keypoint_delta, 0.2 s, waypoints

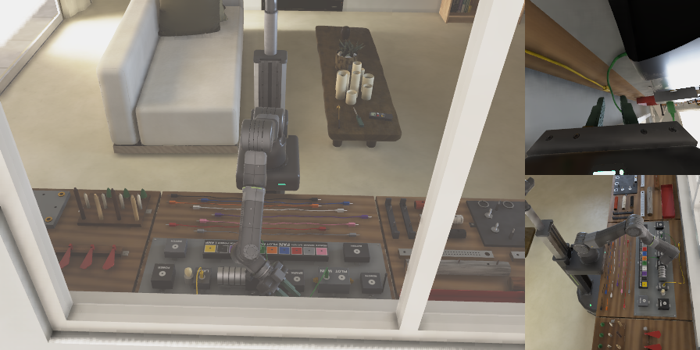R 106 1365 1061, 73 58 -37, 45 0 89, 28. Base. Camera 1422, 0 63 78, 100 0 0

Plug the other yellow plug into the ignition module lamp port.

R513507490501500501501500501 B500500500
